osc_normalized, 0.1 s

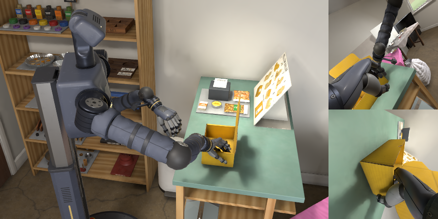R 615 -73 883, 68 -25 -69, 25 96 -10, 30, tips 15 24 124, 21 70 125, 4 69 125, -13 70 121, -27 71 109. L 382 20 982, 26 -33 -91, -55 72 -42, 24, tips 15 -27 124, 21 -66 125, 4 -67 126, -12 -67 121, -27 -69 109. Base. Camera 208 -1282 1951, 9 84 -54, 99 -12 -2

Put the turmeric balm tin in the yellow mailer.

[-0.046, 0.017, 0.073, 0.000, 0.000, 0.000, 0.37, 0.000, 0.000, 0.000, 0.000, 0.000, 0.000, 0.000, 0.000, 0.000, 0.000, 0.000, 0.000, 0.000, 0.000, 0.000, 0.000, 0.000, 0.000, 0.000, 0.000, 0.000, 0.49, 0.000, 0.000, 0.000, 0.000, 0.000, 0.000, 0.000, 0.000, 0.000, 0.000, 0.000, 0.000, 0.000, 0.000, 0.000, 0.000, 0.000, 0.000]
